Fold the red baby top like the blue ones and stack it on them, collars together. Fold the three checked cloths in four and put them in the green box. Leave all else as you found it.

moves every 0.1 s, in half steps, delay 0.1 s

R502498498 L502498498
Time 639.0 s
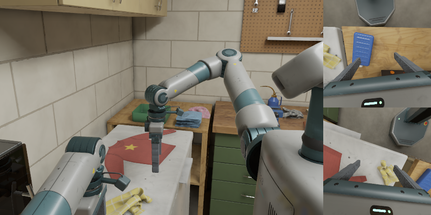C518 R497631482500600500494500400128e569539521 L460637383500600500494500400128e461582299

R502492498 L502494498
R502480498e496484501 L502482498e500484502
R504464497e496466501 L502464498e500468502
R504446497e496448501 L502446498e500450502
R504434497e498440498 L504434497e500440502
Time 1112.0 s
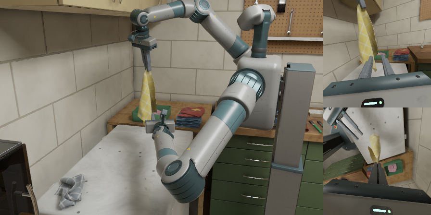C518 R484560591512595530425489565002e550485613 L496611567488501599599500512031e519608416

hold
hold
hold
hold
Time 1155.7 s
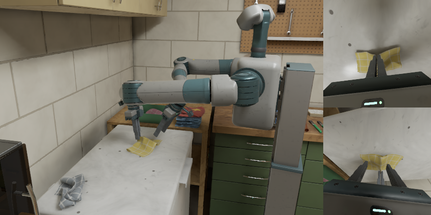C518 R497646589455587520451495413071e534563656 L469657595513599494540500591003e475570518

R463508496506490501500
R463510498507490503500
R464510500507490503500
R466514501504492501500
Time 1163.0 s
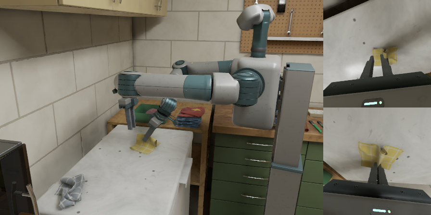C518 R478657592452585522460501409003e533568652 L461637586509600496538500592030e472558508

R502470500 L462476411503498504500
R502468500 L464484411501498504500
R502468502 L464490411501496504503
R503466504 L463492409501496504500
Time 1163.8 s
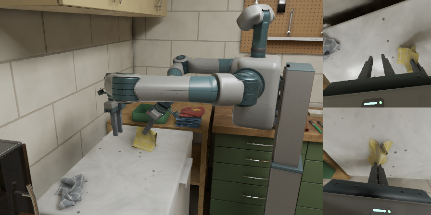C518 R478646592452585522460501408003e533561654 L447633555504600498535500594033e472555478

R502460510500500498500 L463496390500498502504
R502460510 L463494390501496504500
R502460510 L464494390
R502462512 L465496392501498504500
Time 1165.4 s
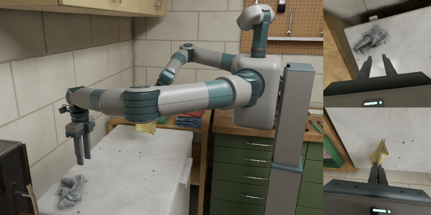C518 R478626607455587520464502407003e543544666 L424634488501600500530499595040e488556433

R504478564502498498500 L479510420500498502500
R504480566502498498500 L480512422500496502500
R504482566 L482512426
R504482564502498498500 L485510433
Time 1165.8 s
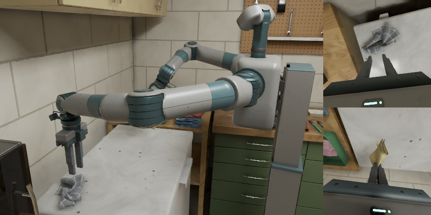C518 R478622617456587520465504406003e549542674 L420636474500600501528499596040e491557429

R505484556 L489508445498498500500
R505488546502498500500 L491506457
R505492532500498500500 L496504472
L498502484
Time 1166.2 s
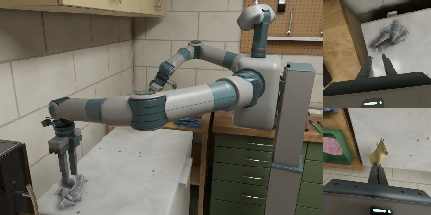C518 R478620626456588520466505406003e556541680 L418638465501600500527500596040e493559427

hold
hold
hold
hold
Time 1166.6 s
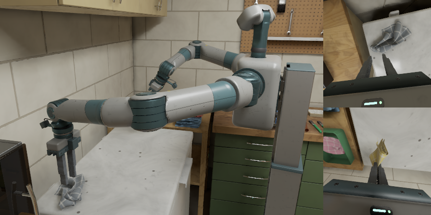C518 R478620628456588520467504406003e558541681 L417639463500600500527500596040e493559426

R502498502 L504496501
hold
R503498504
hold
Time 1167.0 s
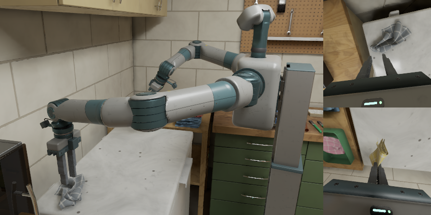C518 R478620628456588520467504406003e558541681 L417639464500600500527500596040e493559426

hold
hold
hold
hold
R502496516
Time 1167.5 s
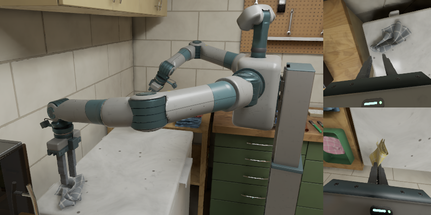C518 R478620628456588520467504406003e558541681 L417639464500600500527500596040e493559426

R501494534500498500500
R501494559498496500500
R500494579496496501500e551500539
R501494595496496501500
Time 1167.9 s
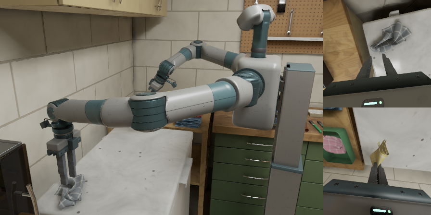C518 R478619632456588519468504406003e561541684 L417639463500600500527500596040e493559426

R500492605496496501500
R499492609496494501500
R499492609496494503500
R501494609496494503500
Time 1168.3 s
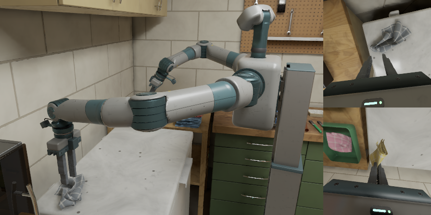C518 R478619649456588516470502405003e572541692 L417639464500600500527500596040e493559426

R503494607496496503500
R504496605498496500500
R506498602498496500500
R506500604502496500500e535510517
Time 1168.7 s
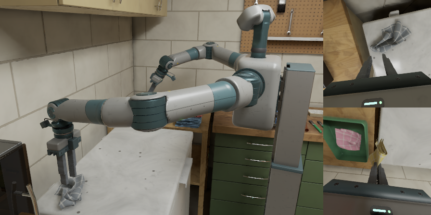C518 R477618667454588512473499404003e583544698 L417639464500600500527500596040e493559426

R506500604504498497500e530506513
R507500606506498497500e522502509
R508500604506498497500
R508504602506498497500
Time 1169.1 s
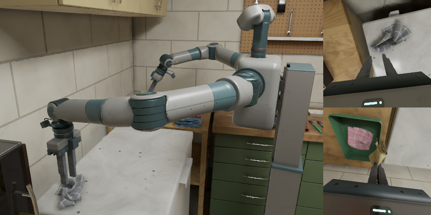C518 R478618685455589512475501403003e589545701 L417639464500600500527500596040e493559426

R509504598508498497500
R508506590507498495500
R507508582507498495500
R508510574508498497500
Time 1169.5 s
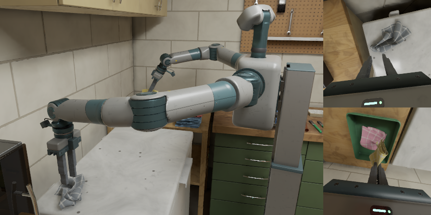C518 R479619701457589515477505403003e592547702 L417639464500600500527500596040e493559426

R509512567508500497500
R514516561510500496500
R515522556510500496500
R516526548510500496500
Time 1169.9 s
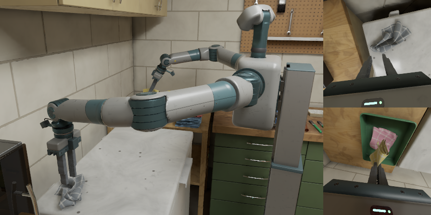C518 R480621713459590518477509403003e593548702 L417639464500600500527500596040e493559426

R512530539510500496500
R510530523510500496500
R506532509512500496500
R504532499512500498500e479502493
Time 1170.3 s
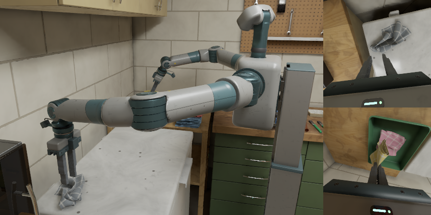C518 R482627720461589523478515404003e592551702 L417639464500600500527500596040e493559426

R501534496512500498500e479508493
R501532496512500498500e479510493
R501530492512500496500e474514492
R500528486514500496500e474506490
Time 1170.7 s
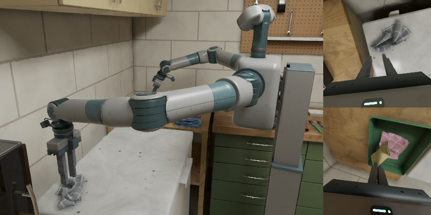C518 R482632720463588529478522405003e590552702 L417639464500600500527500596040e493559426

R496526476516500498500
R495526470518500497500
R495526466517500495500
R495526466515500496500
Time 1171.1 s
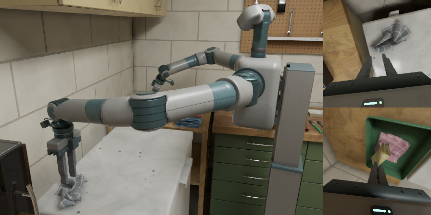C518 R481637717465586536478530407003e586553700 L417639464500600500527500596040e493559426

R495530468514500496500
R495532470514500496500
R495532470514502496500
R495532470514502496500
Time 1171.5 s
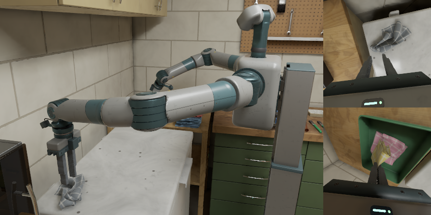C518 R480643712467584544479539410003e580554698 L417639464500600500527500596040e493559426

R498534472514502496500
R498534476511500494500
R499532480510500496500
R499530484508500497500
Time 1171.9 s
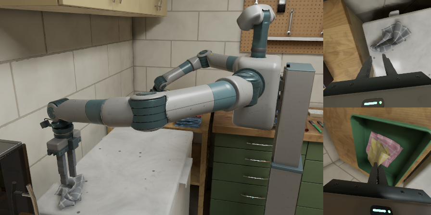C518 R479649707470581550480546414003e574557695 L417639464500600500527500596040e493559426

R500530486508500497500
R500528488508500497500
R500524490508502497500
R501520492
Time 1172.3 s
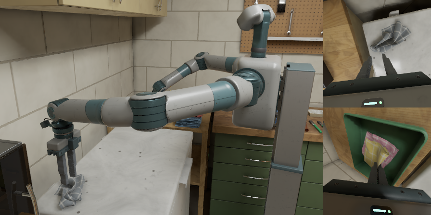C518 R478654704471579554481550416003e569560692 L417639464500600500527500596040e493559426

R501514496504502499500
R502508500502500500500
hold
hold
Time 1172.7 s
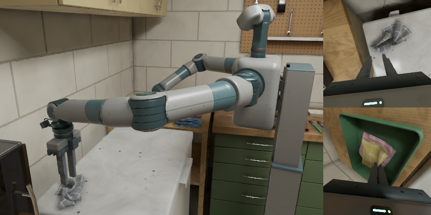C518 R478657703473578556480553417003e567562690 L417639463500600500527500596040e493559426

hold
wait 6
R502494502
R505488503498500500500
R505480507496500501500
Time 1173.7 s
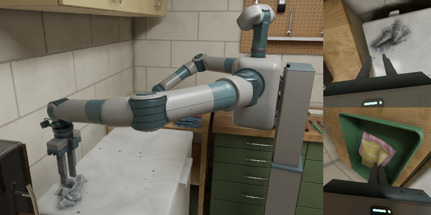C518 R478657703473578556481553417003e567563690 L417639463500600500527500596040e493559426

R506472511494500503500
R506466515494500503500
R509460517492500503500
R509456517492500503500
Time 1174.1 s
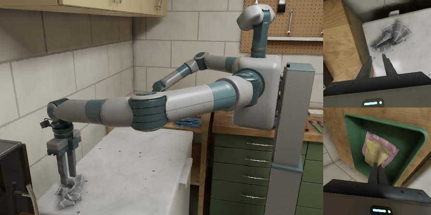C518 R479652705472579554480550416003e570560692 L417639464500600500527500596040e493559426

R509452519492500503500
R507446519492498503500
R507442521490498504500
R508436523488500504500
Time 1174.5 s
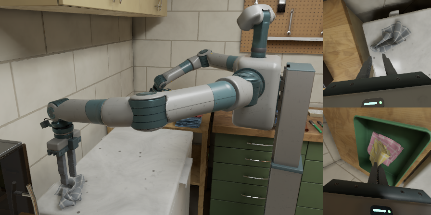C518 R480645708470581550480546414003e575556695 L417639464500600500527500596040e493559426

R508434525488500504500
R509434529490500504500
R509438529490500504500
R509446533492500503500
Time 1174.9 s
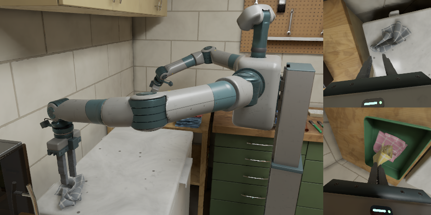C518 R480634712468583545479540411003e581551698 L417639464500600500527500596040e493559426

R511452533494500503500
R512458537494500503500
R510460539
R512466541496500501500e515486504
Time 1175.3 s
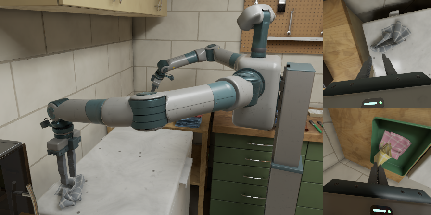C518 R482626718467585542478536409003e586548700 L417639464500600500527500596040e493559426

R510472537
R509478531498500500500
R508486523
R506490515
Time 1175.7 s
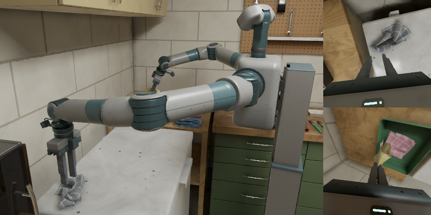C518 R483622724467585540478535409003e589545701 L417639464500600500527500596040e493559426

hold
hold
hold
hold
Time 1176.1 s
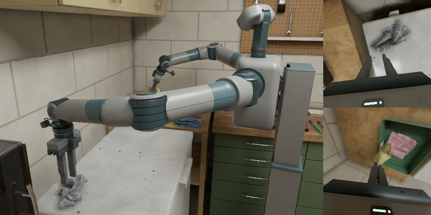C518 R483621725467585540478534409003e590545701 L417639464500600500527500596040e493559426

hold
hold
hold
R504498497
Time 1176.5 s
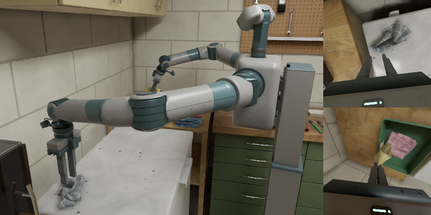C518 R483621725467585540478534409003e590545701 L417639464500600500527500596040e493559426

hold
hold
hold
hold
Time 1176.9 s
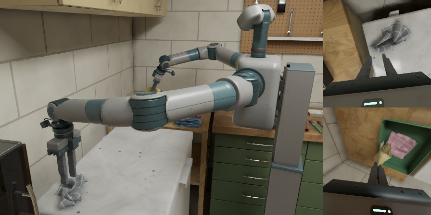C518 R484621725467585540478534409003e590545701 L417639464500600500527500596040e493559426

R503494508
R506490515
R508486527502500500500
R512484535
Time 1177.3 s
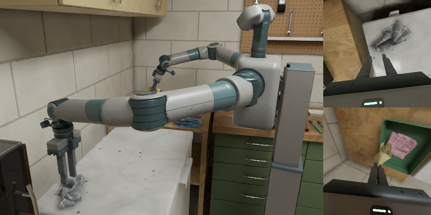C518 R484620726467585540478534409003e590545701 L417639464500600500527500596040e493559426

R513484543504500501500
R513488546504498501500
R514494550506500501500
R514500552506500499500
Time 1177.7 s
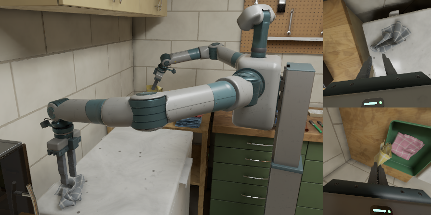C518 R486618733466584542479536409003e592545702 L417639464500600500527500596040e493559426

R515506554508500499500
R517512554508500499500
R513518545508500499500
R511524533508500499500
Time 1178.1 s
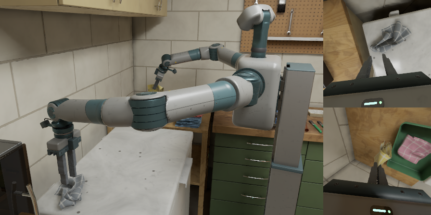C518 R488619743467583545479540411003e594547702 L417639464500600500527500596040e493559426

R507532519508500499500
R506538509508500499500
R503542504508500499500
R502544500508500499500
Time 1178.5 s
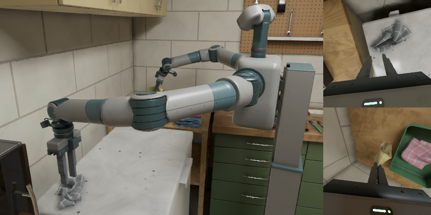C518 R489625746468581549479544413003e593549703 L417639464500600500527500596040e493559426

R501542496508500499500
R500536488508500499500e479512493
R498532476508500499500
R494528464508500499500
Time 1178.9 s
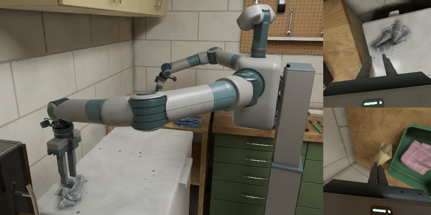C518 R488632745469579552480548415003e591552702 L417639464500600500527500596040e493559426

R493526457508500497500
R491524455508500497500
R491522455
R491522455506500497500
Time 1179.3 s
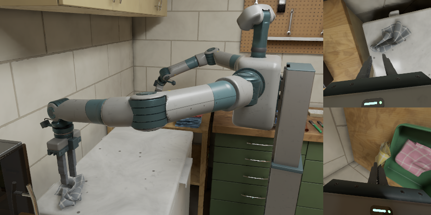C518 R487637738470577556480552417003e588553701 L417639464500600500527500596040e493559426

R493520453
R493518453506500497500
R493516453
R491516453504502497500
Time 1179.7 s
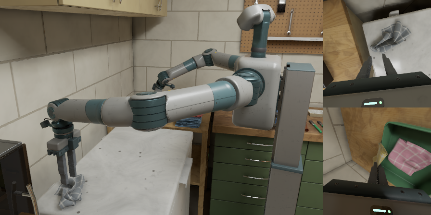C518 R485641730471576558481555419003e583555699 L417639464500600500527500596040e493559426

R493518453504502497500
R491518453
R493520455
R493520457
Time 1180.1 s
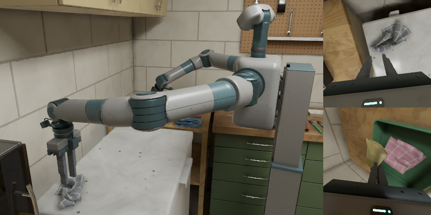C518 R483644722472575560481557420003e578556697 L417639464500600500527500596040e493559426

R493522457
R493522459
R494524460
R494524460
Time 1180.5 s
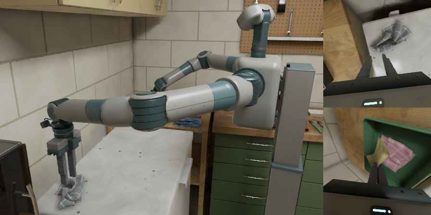C518 R481648715472575560481557420003e575558695 L417639464500600500527500596040e493559426

R494524464
R494522464
R494522464
R495522466498502498500
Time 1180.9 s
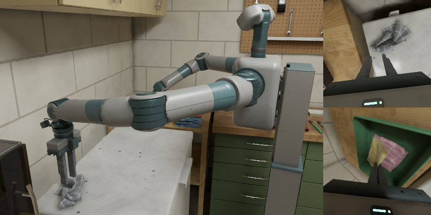C518 R480652709472575560481557420003e571561693 L417639464500600500527500596040e493559426

R495522470
R496520474
R497516480
R500512486
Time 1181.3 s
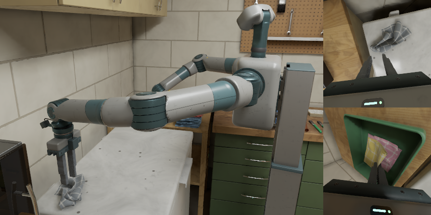C518 R479656704474576559481556419003e567563690 L417639463500600500527500596040e493559426

R501506492
R501502496498500500500
hold
hold
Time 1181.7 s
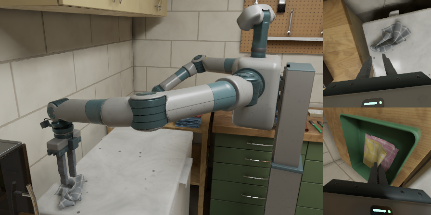C518 R478657702474576559481556419003e566564690 L417639464500600500527500596040e493559426

R502498502
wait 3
L502498502500502500500
R502498502500500500510 L502498502500506500503
R504498501500500500506 L500500500500512500500
